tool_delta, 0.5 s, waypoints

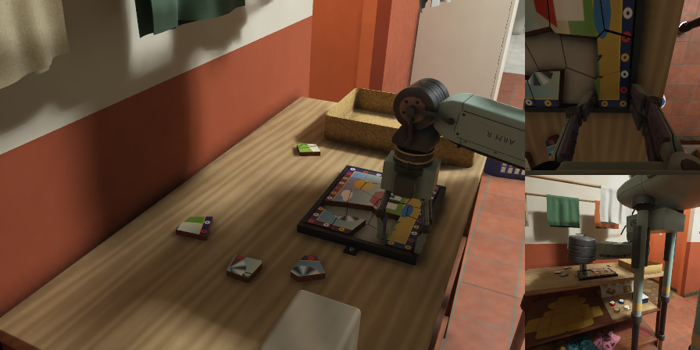R 248 525 768, 0 100 0, 89 0 -46, 56. Base. Camera 560, 0 47 88, 100 0 0

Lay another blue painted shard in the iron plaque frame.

R375353481500500503529 B500500500
